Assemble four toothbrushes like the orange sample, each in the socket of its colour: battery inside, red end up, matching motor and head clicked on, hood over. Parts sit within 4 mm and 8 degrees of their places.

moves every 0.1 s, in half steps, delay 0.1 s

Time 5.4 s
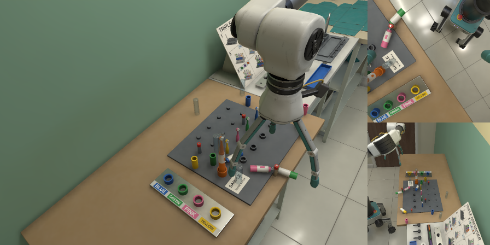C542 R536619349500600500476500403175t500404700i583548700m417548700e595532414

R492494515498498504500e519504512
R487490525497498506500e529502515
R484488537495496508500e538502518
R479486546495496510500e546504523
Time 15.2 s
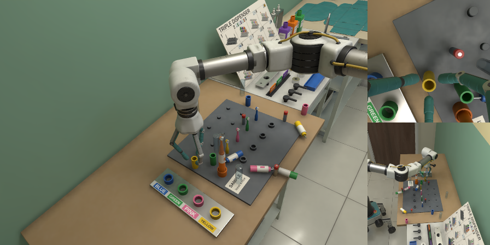C542 R489672399500600500600500493034t500477700i520512700m480512699e576594419

R502502498500500502500
R502498498
hold
hold
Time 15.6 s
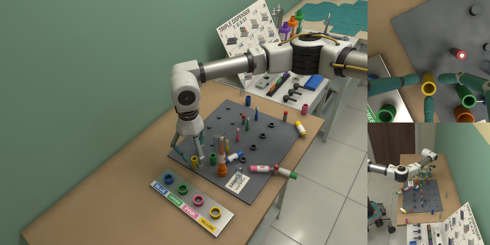C542 R489674399500600500600500493034t500477700i520512700m480512699e576595419

R500498496500498500500t500504500i496498500m503498500
R500498496500496500500t500505500i495497500m504498500
Rt500505500i495497500m504498500
Rt500505500i496497500m504498500
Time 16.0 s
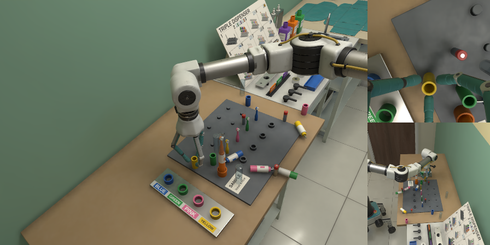C542 R489674399499600500600500494026t500481700i516509700m483510699e576595419

Rt500501500i499499500m500499500
R502492496t500509497i489493496m510494497
R501470494t500516494i480488491m519489492
R497448486t500513496i483491494m516491494
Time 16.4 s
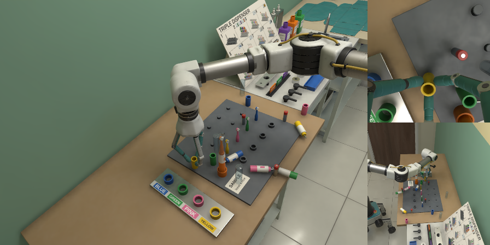C542 R489674399500600500600500494018t500485699i513507699m486508699e576595419

R487436450m515491494
R477444409t500512496i483491493m515490494
R479464371
R493484351500502498500t500511496
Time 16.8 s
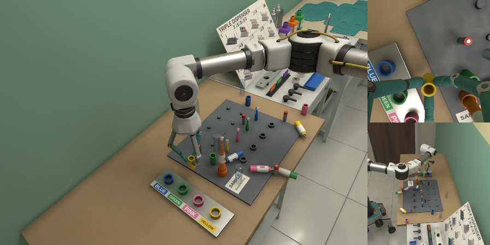C542 R486665390499600500600501494016t500486698i512507699m487508699e573592417

R525496348
R553502355
R573502375500502500500t500512496i483490493m517490493
R581502398t500514495i481489492m518489492
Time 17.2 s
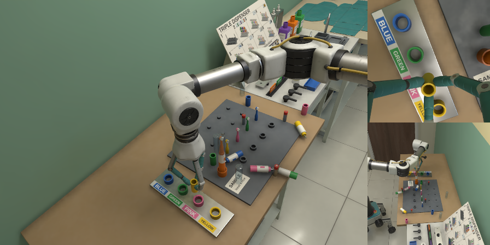C542 R490665366500600500600500493016t500486698i512507699m487508699e567593412

R572502423t500515495i480488491m520488492
R558500446t500516494i477487490m522487490
R535500467
hold
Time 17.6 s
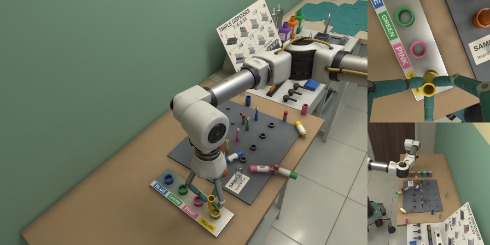C542 R501665354499600500600501493016t500486698i512507699m487508698e568594412

R507498493m522486490
Rt500517494i476486489m523486490
hold
hold
R500510500500500498500
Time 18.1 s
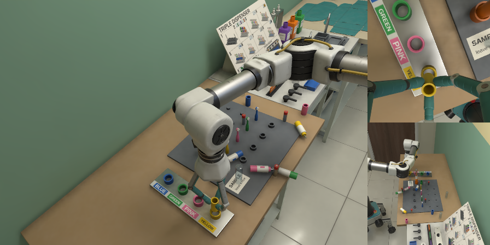C542 R503665353500600500600500493016t500486698i512507699m487508698e568595413

R500524500498500498500
R500532500
R500530498
R502528498
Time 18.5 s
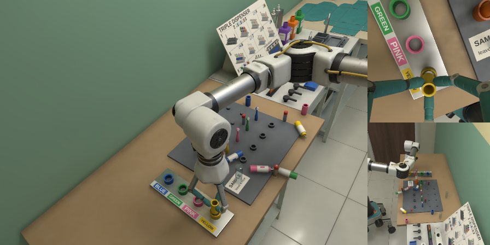C542 R502669353501600499600499493016t500486698i512507699m487508698e568596412

R502528498
R502522498
hold
Rt500516495i476487489m522486490
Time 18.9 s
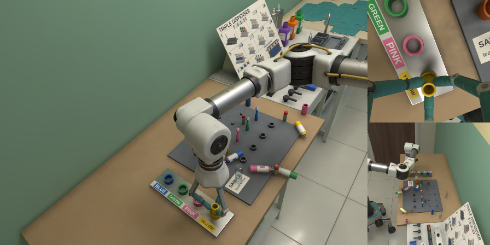C542 R502674353501600499600499493016t500486698i512507699m487508698e569599412

hold
hold
R500498498500502500500t500508498i488493496m512493496
R500498498500504500500t500501500i500500501m500501500
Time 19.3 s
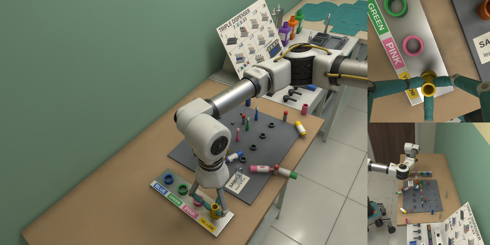C542 R502674353501600499600499493016t500486698i512507699m487508698e569599412

Rt500499500i501501500m499501500
Ri501501500m499501500
Rt500498499i501501499m499500499
R502492496t500498500i502501500m498501500e500492502
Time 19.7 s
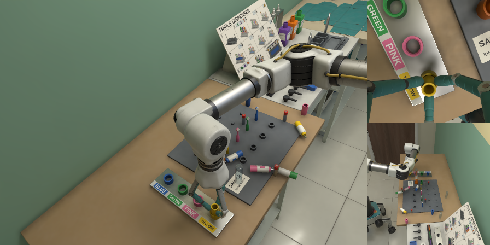C542 R502674353501600499600499491021t500484699i514508700m485509699e569599412

R504470498t500494500i506503499m495502500
R514446503t500495501i505503500m496502501
R544432523t500496501i504502500
R580432544t500498501
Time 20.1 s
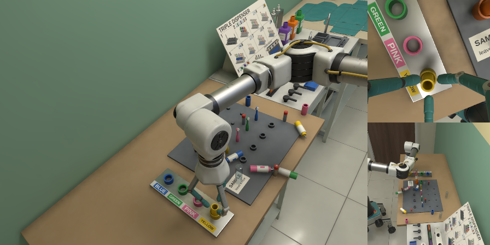C542 R503669354501600499600499491031t500478699i519511699m481511699e569597413

R612448566m499500500
R631466576
R634482582
R634490586502500498500
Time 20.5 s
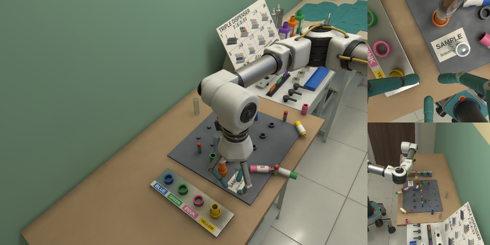C542 R521661364500600499600500491033t500477700i520511699m480511699e583592424

R627492595
R618494602
R607494613
R596494622
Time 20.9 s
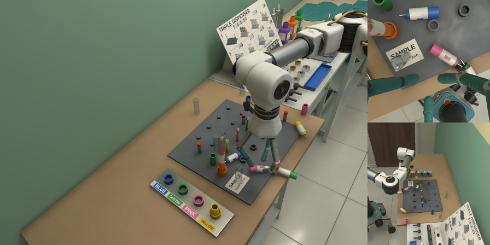C542 R541660381500600499600500491033t500477700i520511699m480511699e608590434

R585494631500498500500
R573494638
R562494645
R549494650
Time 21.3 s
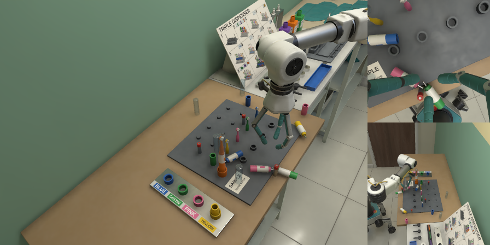C542 R555660403500600499600500492033t500477700i520511699m480511699e634586437

R535492652
R523494655
R508494656
R496494656
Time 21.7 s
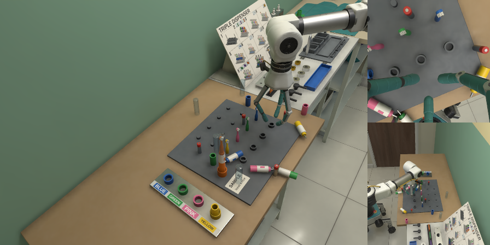C542 R560659429500600499600500492033t500477700i520511699m480511699e648582436

R480494655504500500500
R469496652
R459502649
R456510642e419516508
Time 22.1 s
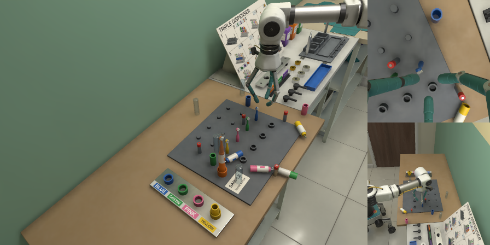C542 R556659455500600499600500492033t500477700i520511699m480511699e645583437

R459526627e415516506
R465538605
R477548572504498502500
R486548543
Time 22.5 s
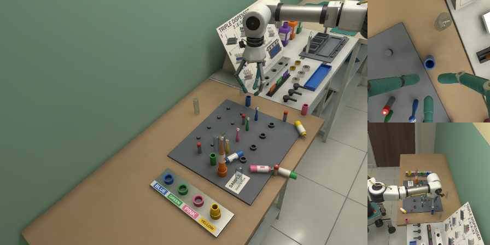C542 R550664476500600499600500492033t500477700i520511699m480511699e632586437

R494534518
hold
R500502498502500500500
hold
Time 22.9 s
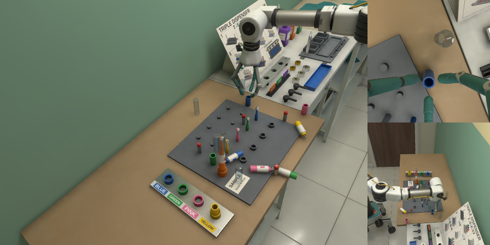C542 R548670480499600500600501493033t500477700i520511699m480511699e628588437

hold
hold
R503512494
R503526492
R503536492
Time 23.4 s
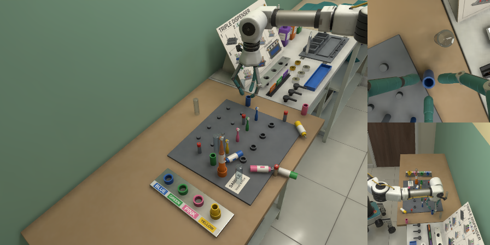C542 R548670480500600500600500493033t500477700i520511699m480511699e628588437

R503534494
R502522496
hold
hold
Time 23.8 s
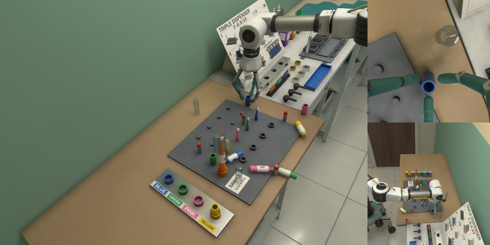C542 R548676480500600500600500493033t500477700i520511699m480511699e627589437

hold
R500496496500498500500t500503500i498499500m502499500
R500496496500496500500t500505500i496498500m504498500
Rt500505500
Rt500505500i497498500m504498500
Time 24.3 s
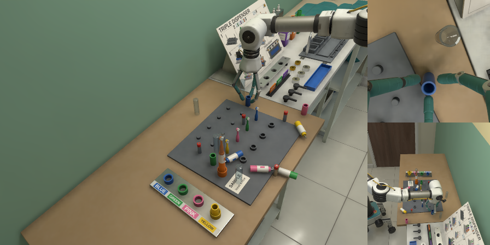C542 R548677480500600500600500494029t500480700i518510699m481511699e627589437

Ri497498500m504498500
R500494496t500503499i497498499m503498499
R489480489t500512496i485491495m514492495
R470464477t500520492i476486489m524486489
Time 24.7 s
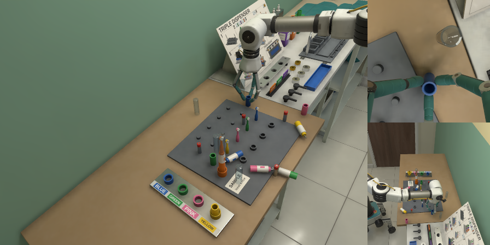C542 R548676480500600500600500495020t500485700i515509699m486508699e627589437

R434458453t500520492i475486489m525486489
R401462430t500518493i477486490m523487490
R378472413t500516494
R369478402
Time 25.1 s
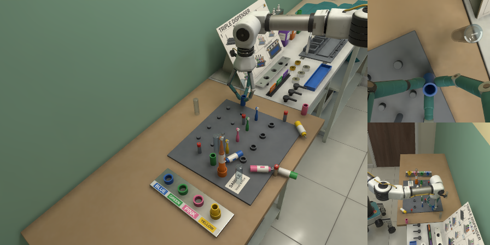C542 R540671474500600500600500495016t500488698i513508698m487508698e622589437

R372482397
R374482391
R379482387e393498467
R381482383
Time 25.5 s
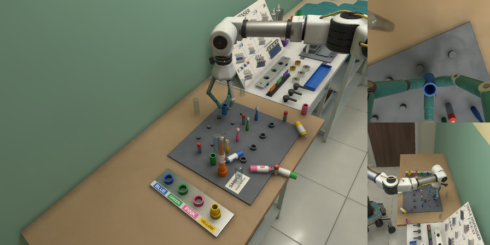C542 R518668458500600500600500495016t500488698i513508698m487508698e605591433

R386482378500502502500
R390482374
R396484371
R399482367
